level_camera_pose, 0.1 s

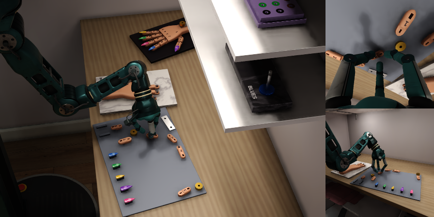R -45 1346 1192, 7 100 -1, -35 3 94, 25, tips 0 -21 152, 18 11 153, -18 10 152. Base. Camera 1389, 0 72 70, 100 0 0
R489836548507600499465503594025t500500500i500500500m500500500 B500500500

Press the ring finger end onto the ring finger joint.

R489839548507600499465504594025t500501500m500499500
